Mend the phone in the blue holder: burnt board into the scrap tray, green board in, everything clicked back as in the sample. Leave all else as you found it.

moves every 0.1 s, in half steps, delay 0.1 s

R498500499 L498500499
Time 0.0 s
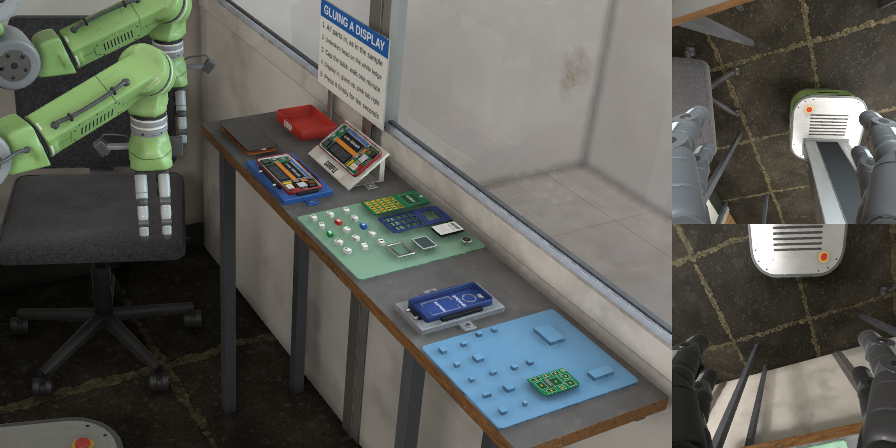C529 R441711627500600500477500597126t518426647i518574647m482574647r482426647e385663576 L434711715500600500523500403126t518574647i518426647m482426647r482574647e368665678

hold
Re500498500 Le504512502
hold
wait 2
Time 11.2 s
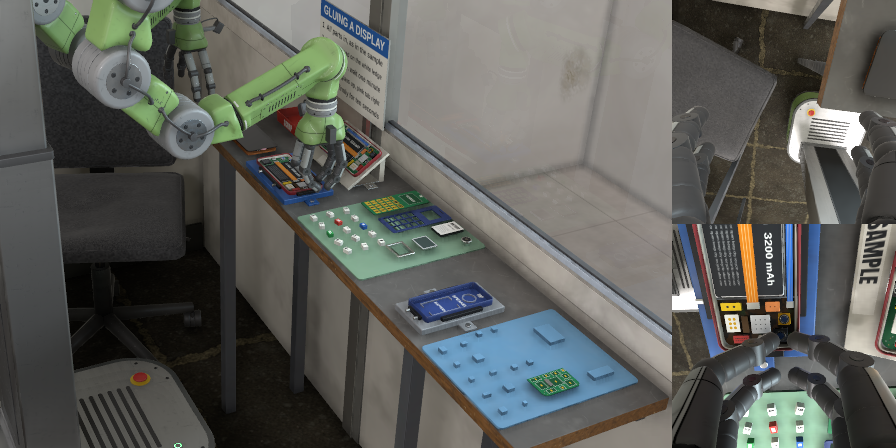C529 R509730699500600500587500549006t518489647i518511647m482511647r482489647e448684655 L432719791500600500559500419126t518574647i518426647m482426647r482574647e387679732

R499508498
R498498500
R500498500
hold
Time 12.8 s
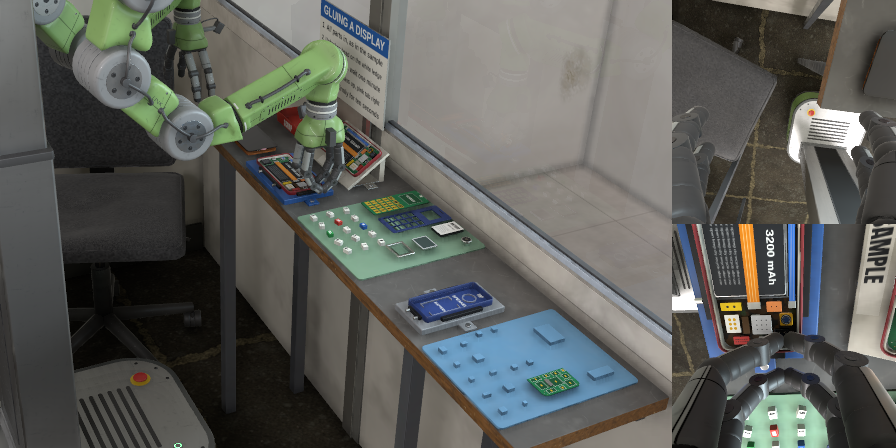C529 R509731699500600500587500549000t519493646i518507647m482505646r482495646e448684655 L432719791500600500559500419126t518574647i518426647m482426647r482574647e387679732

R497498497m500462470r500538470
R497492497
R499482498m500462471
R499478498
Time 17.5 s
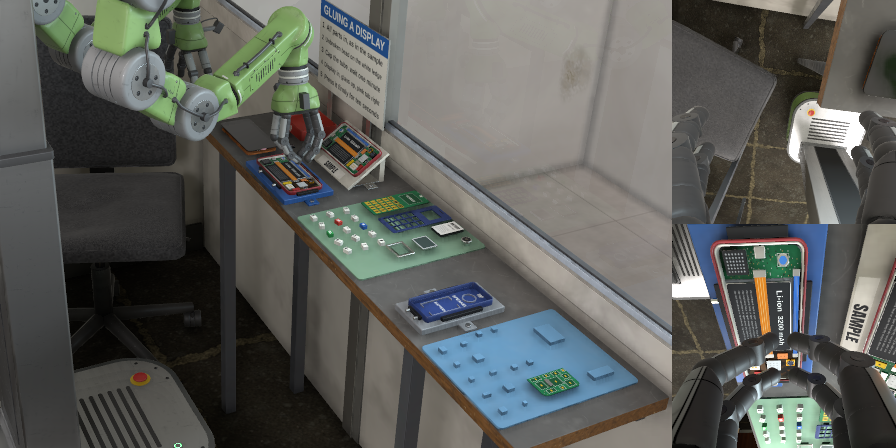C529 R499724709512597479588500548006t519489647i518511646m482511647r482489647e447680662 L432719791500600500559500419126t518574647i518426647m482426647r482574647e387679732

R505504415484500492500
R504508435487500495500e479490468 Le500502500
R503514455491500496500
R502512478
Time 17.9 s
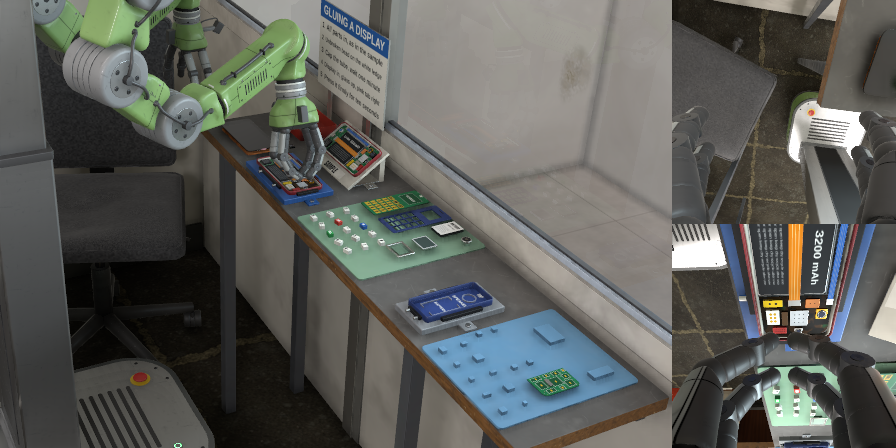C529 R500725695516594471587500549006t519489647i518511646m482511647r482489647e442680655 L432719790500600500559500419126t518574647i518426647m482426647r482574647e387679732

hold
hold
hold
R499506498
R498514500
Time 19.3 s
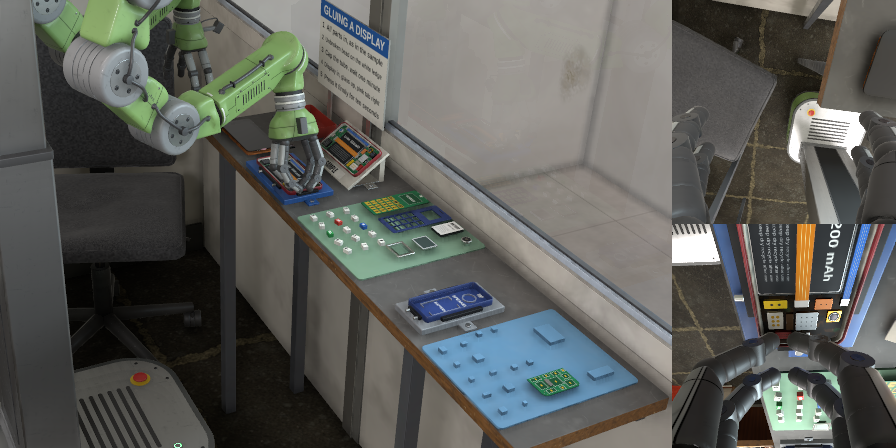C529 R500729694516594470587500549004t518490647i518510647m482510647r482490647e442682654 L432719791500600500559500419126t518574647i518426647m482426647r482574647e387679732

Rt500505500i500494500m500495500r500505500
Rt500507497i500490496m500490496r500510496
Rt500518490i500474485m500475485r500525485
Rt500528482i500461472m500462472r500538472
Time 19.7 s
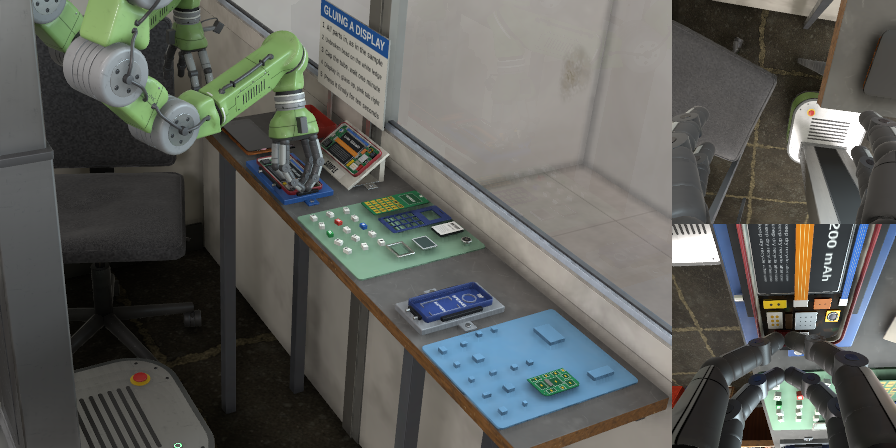C529 R501729694517594471587500549000t518493647i518508648m482506647r482494647e442682654 L432719791500600500559500419126t518574647i518426647m482426647r482574647e387679732

Rt500530479i500458468m500461469r500539469
hold
hold
hold
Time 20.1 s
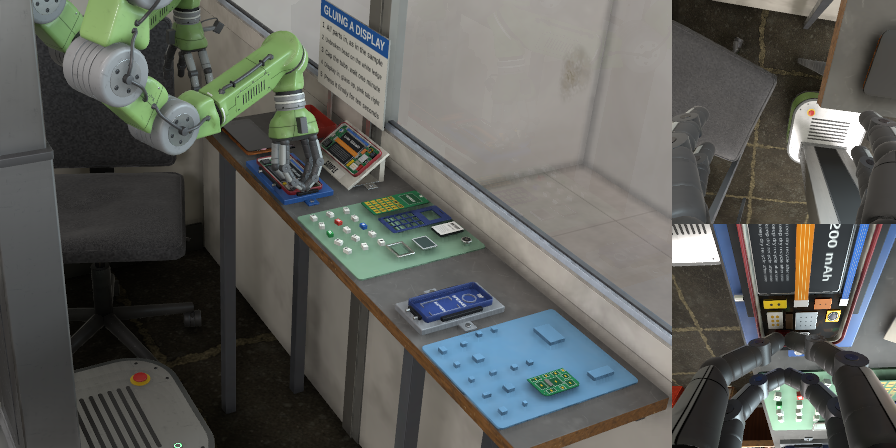C529 R501729694517594471587500549000t518494647i518508647m482505646r482495646e442682654 L432719791500600500559500419126t518574647i518426647m482426647r482574647e387679732

hold
R499498498
R499492498
R499482498
R498478500t500528482i500460471m500464474r500536474
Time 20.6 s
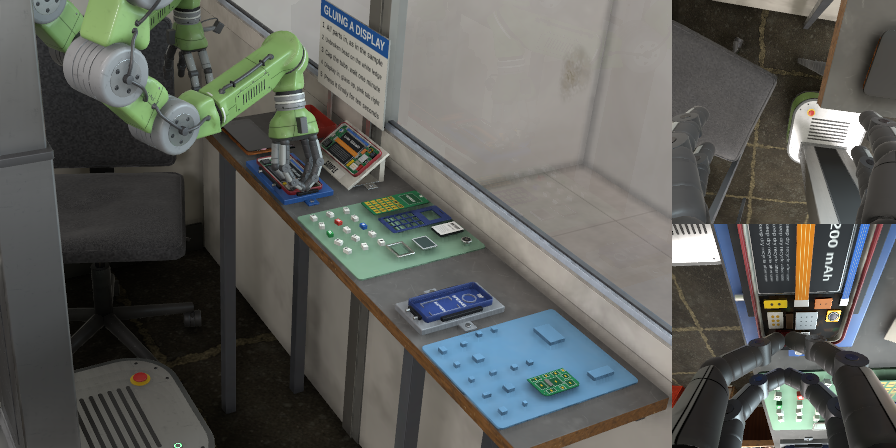C529 R501728694516594470587500548000t518494647i518509648m482505646r482495646e442681654 L432719791500600500559500419126t518574647i518426647m482426647r482574647e387679732

R498486500t500521487i500467479m500472482r500529482
Rt500515492i500476486m500480489r500520489
Rt500514493i500477488m500481490r500519490
hold
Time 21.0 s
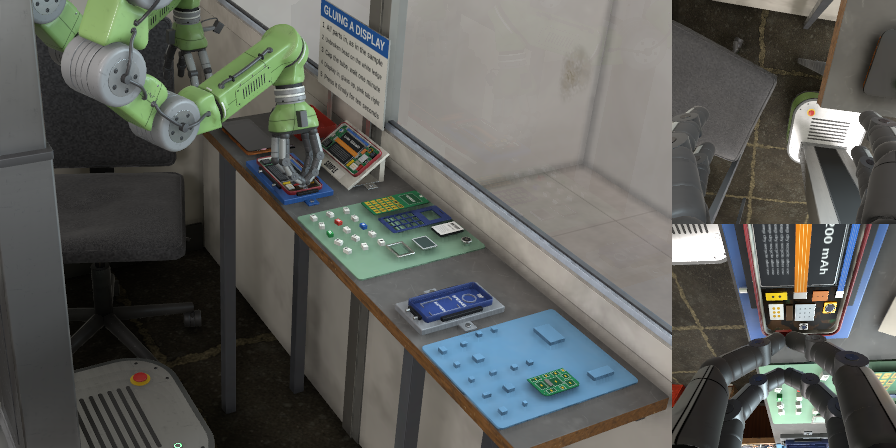C529 R500726694516594470587500549000t518494646i518509648m482505646r482495646e442680654 L432719791500600500559500419126t518574647i518426647m482426647r482574647e387679732

R500498498t500513493i500479488m500482490r500518490
R513496497t500512494i500481490m500484492r500516492
R532492496t500510495i500483491m500486493r500514493
R551494494i500484492m500487494r500513494
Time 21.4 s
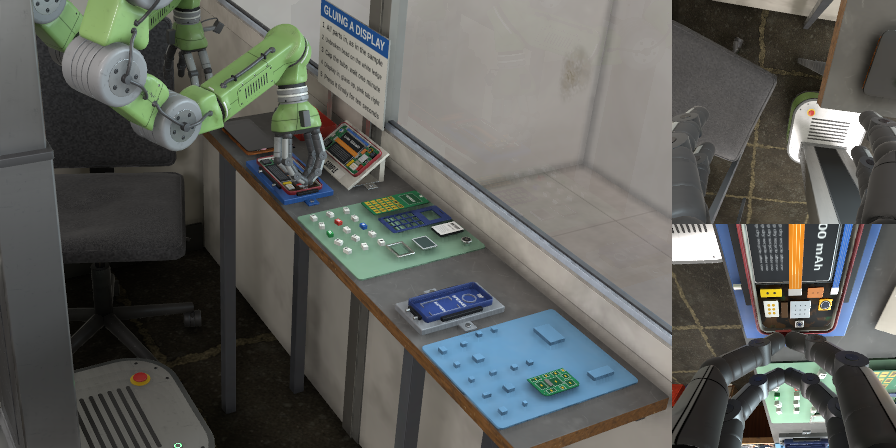C529 R503726694516594470587500549000t518494647i518509648m482505646r482495646e442680655 L432719791500600500559500419126t518574647i518426647m482426647r482574647e387679732

R562500493t500509495i500485492m500488494r500512494
R562510493m500487494r500513494
R555522493t500511495i500482491m500485493r500515493
R536530497t500513494i500481490m500483491r500517491
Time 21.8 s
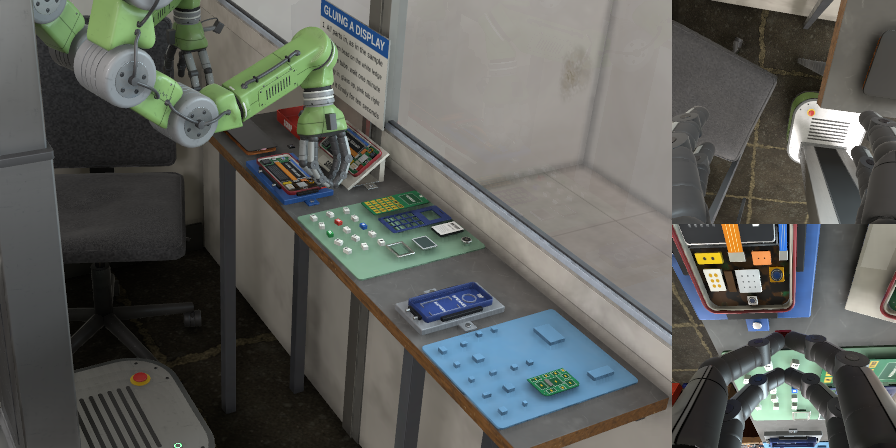C529 R516727693516594470588501548000t518494646i518509647m482505646r482495646e449680660 L432719791500600500559500419126t518574647i518426647m482426647r482574647e387679732

R515530498t500514493i500479489m500481490r500519490
R502520499t500515492i500477487m500479488r500521488
R499510498t500516492i500476487
Rt500511494i500482491m500485492r500515492
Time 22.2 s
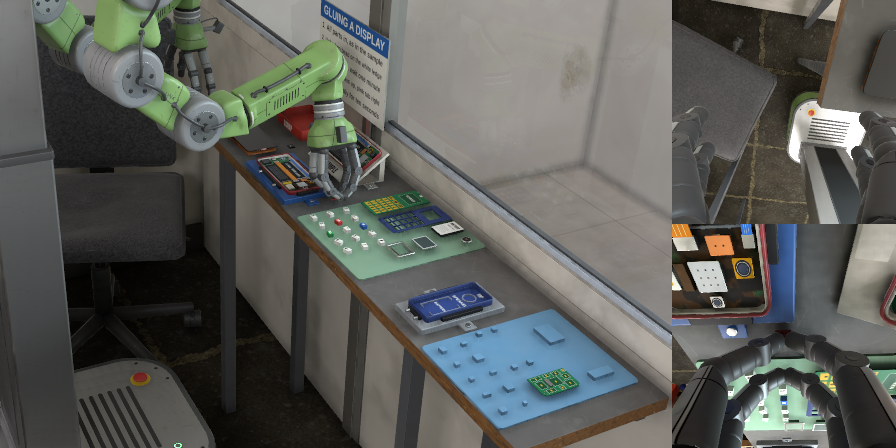C529 R519732693516594470588500548000t518494647i518509647m482505646r482495646e452682661 L432719791500600500559500419126t518574647i518426647m482426647r482574647e387679732

R498498500t500502498i500494496m500497498r500503498
Rt500496500i500502499m500505500r500495500
Rt500495500i500503499m500506500r500494500
Rt500495501i500505501m500505501r500495501
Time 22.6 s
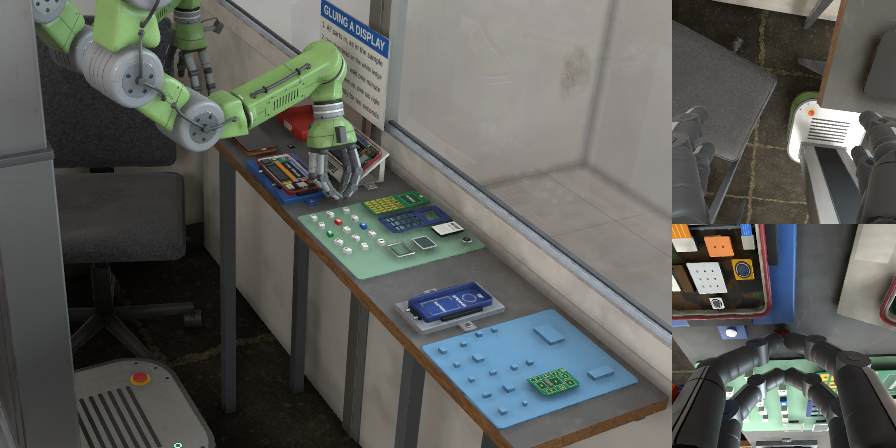C529 R519733693516594470587500549003t518490646i518509646m482509646r482491646e452683661 L432719791500600500559500419126t518574647i518426647m482426647r482574647e387679732

Rt500498501i500503501
R499496498e501510502
R496482499500494500500t500501500
R494468500500486502500t500500499
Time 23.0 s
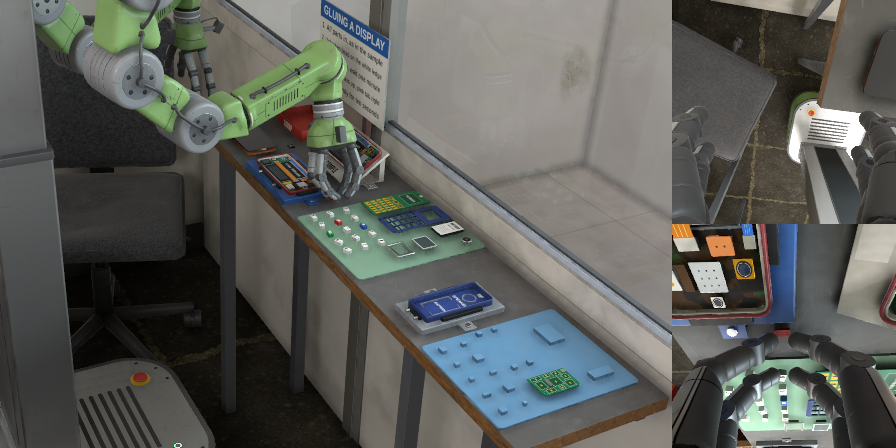C529 R519731693517594471587500550008t518488647i518512647m482512647r482489647e451684661 L432719791500600500559500419126t518574647i518426647m482426647r482574647e387680732

R489468503501476502500
R482480506501468504500
R480488505501464504500
R482492506501464504500
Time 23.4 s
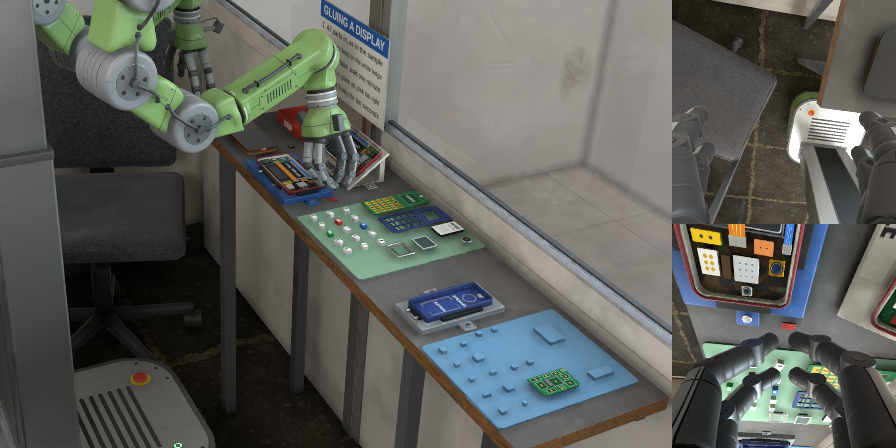C529 R517726694520595475576501565008t518488646i518512647m482512647r482489647e449683659 L432719791500600500559500419126t518574647i518426647m482426647r482574647e387679732

R482496506501464504500
R482496506501464504500
R482498506501464504500
R482498506501464504500
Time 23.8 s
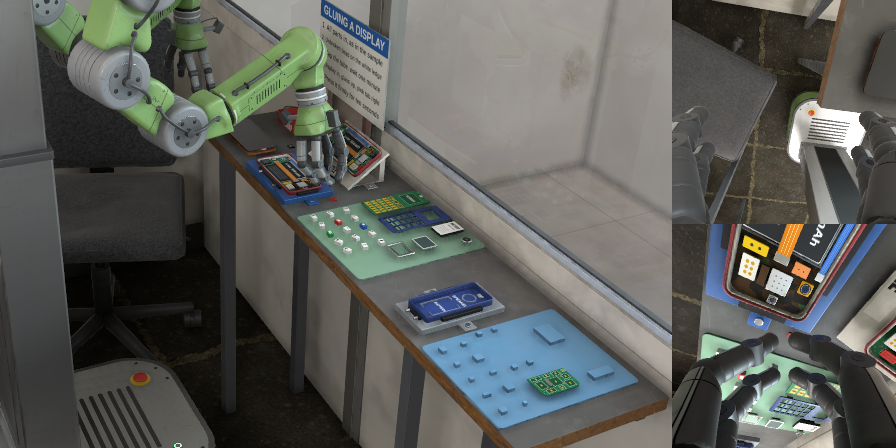C529 R513725696523596482552503585008t518488646i518512647m482512647r482489647e444683655 L432719791500600500559500419126t518574647i518426647m482426647r482574647e387679732

R482498506501464504500
R483498504501464504500
R482500506503464505500
R482500506503464505500
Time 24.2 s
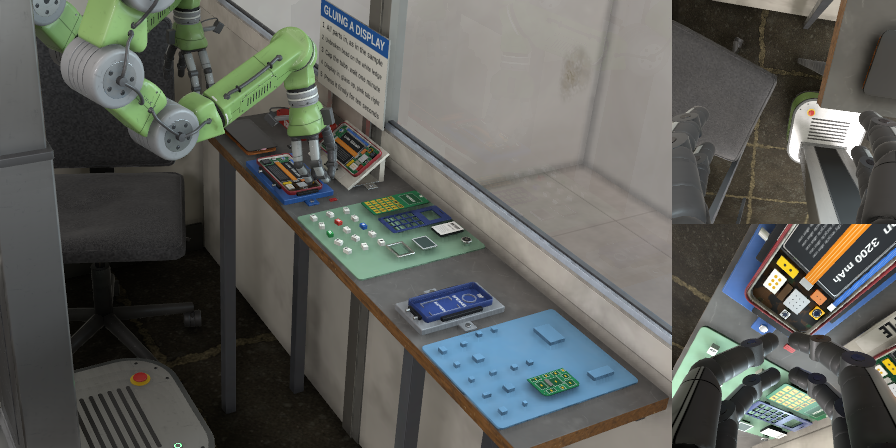C529 R509725697524596489530504595008t518488646i518512647m482512647r482489647e442683653 L432719791500600500559500419126t518574647i518426647m482426647r482574647e387679732

R483500504501464504500
R482498506501464504500
R482500506501464504500
R484500506501464504500
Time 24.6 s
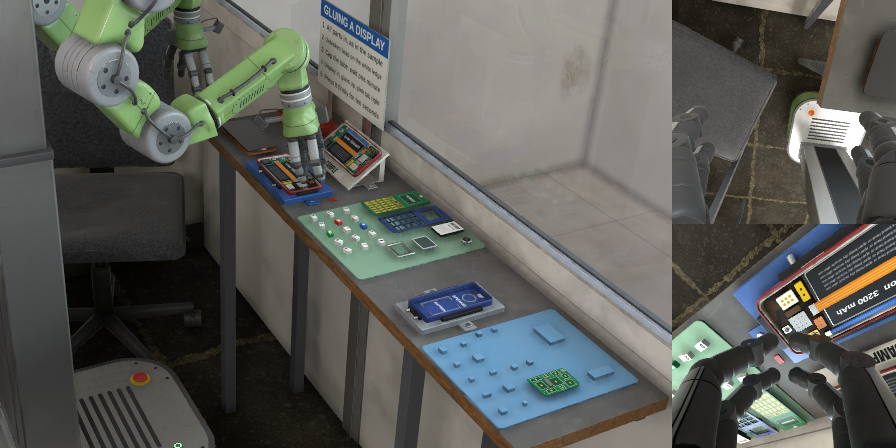C529 R505725699523597497500503600008t518488646i518512647m482512647r482489647e438683649 L432719791500600500559500419126t518574647i518426647m482426647r482574647e387679732

R482500506501464504500
R482498506503462505500
R484498504503462505500
R483500504501464504500
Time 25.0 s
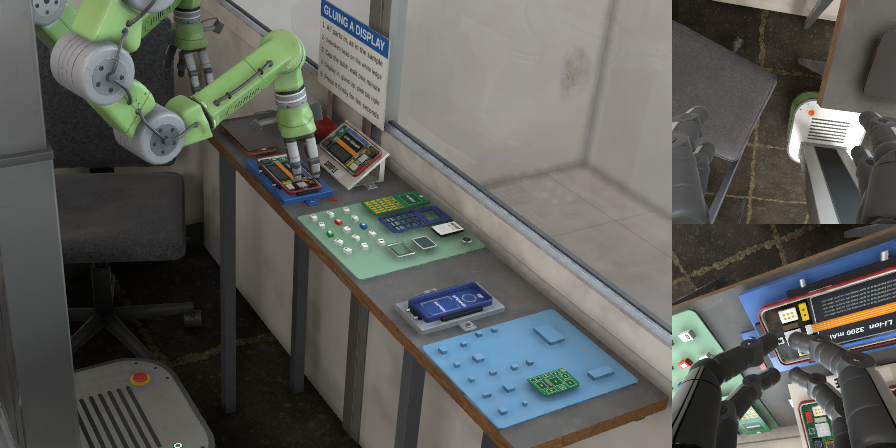C529 R502725701520598503475502597008t518488646i518512647m482512647r482489647e437683647 L432719791500600500559500419126t518574647i518426647m482426647r482574647e387679732

R482504506501466504500
R484506506501468504500
R491504502501480502500
hold
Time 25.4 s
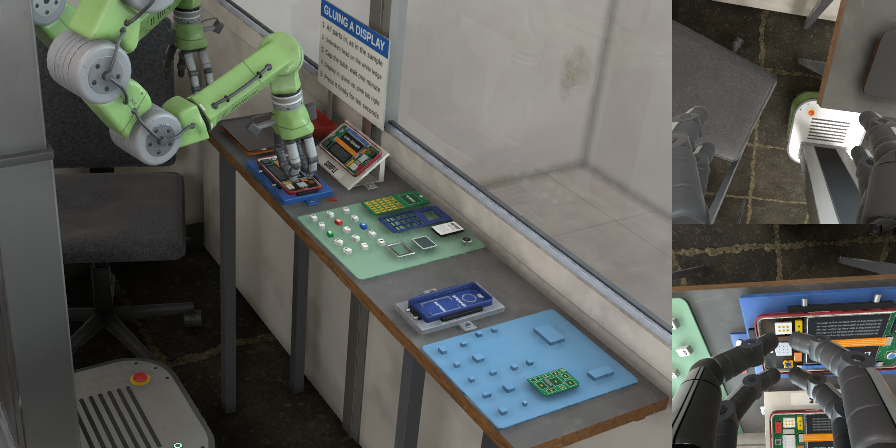C529 R499726702515599508452500588008t518488646i518512647m482512647r482489647e435683646 L432719791500600500559500419126t518574647i518426647m482426647r482574647e387680732

R498500500
hold
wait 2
R500508498
R500516498
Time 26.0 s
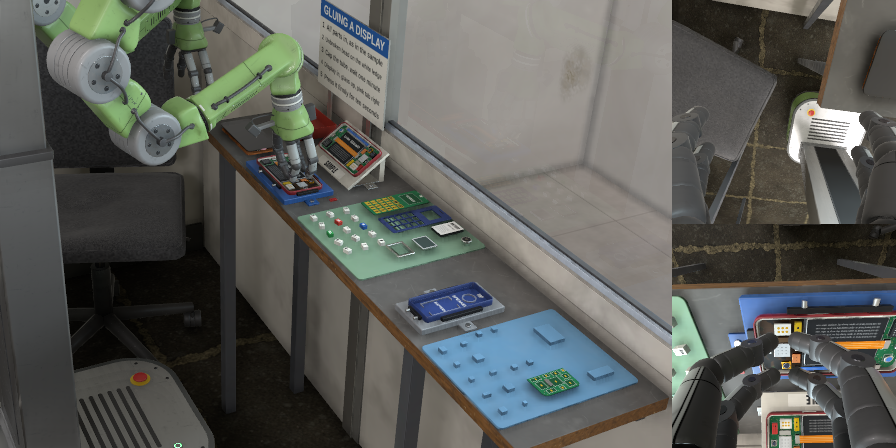C529 R499727703515599509451500587008t518488646i518512647m482512647r482489647e435683646 L432719791500600500559500419126t518574647i518426647m482426647r482574647e387680732

R499516498
R499510498
R499508498
R499506498
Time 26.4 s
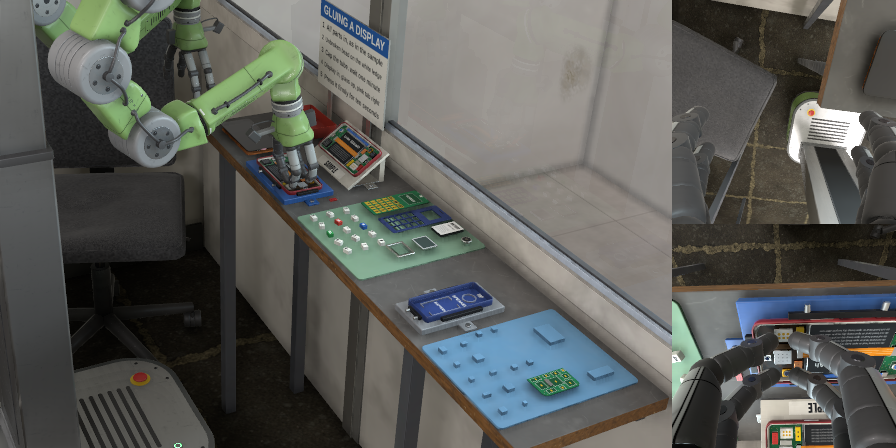C529 R499730702515599509451500587007t518488646i518511646m482512647r482489647e435684646 L432719791500600500559500419126t518574647i518426647m482426647r482574647e387679732

Re495492495
hold
Ri500502501
Rt500502501m500497500r500503500
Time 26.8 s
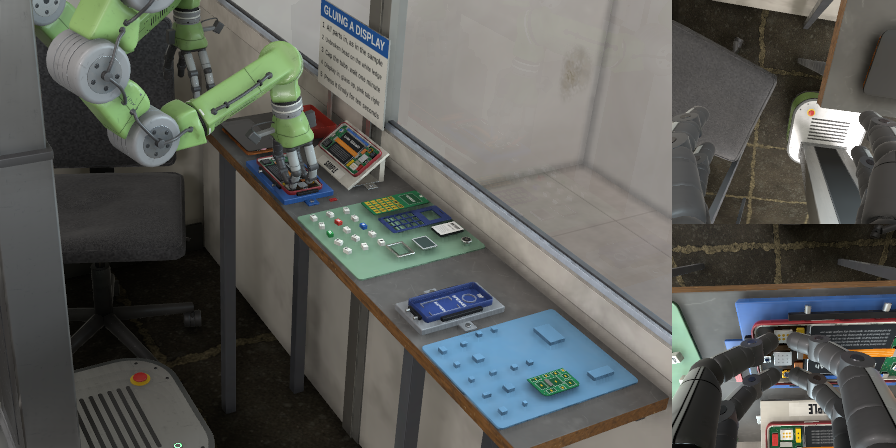C529 R499730702515599509451500587006t518488646i518510646m482512647r482489647e434683645 L432719791500600500559500419126t518574647i518426647m482426647r482574647e387679732

Rt500504501i500501501m500495500r500506500
Rt500505500m500494500
Rt500506500m500495500r500505500
Rt500511494i500485493m500485492r500515492
Rt500520487i500470482m500471480r500529480
